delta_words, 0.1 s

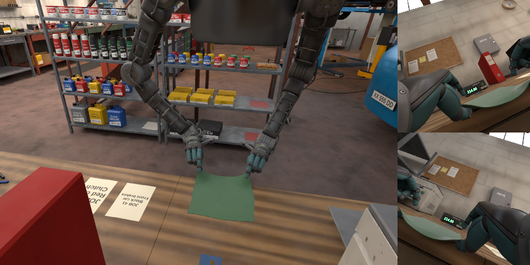R 19 510 664, 15 56 -82, -10 -81 -58, 18, tips 15 23 124, 15 69 126, 6 43 74, -10 40 66. L 183 508 634, -42 56 -71, 11 81 58, 20, tips 15 -23 124, 16 -71 125, 6 -44 74, -10 -40 66. Base. Camera 539, 1 47 88, 100 -3 0

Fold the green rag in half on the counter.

R right 1 away 3 tipaway 0 close 6t500504500i500495500m500500500r500500499 L right 1 away 3 tipaway 0 close 4t500497500i500504500m500500499r500500499 B500500500
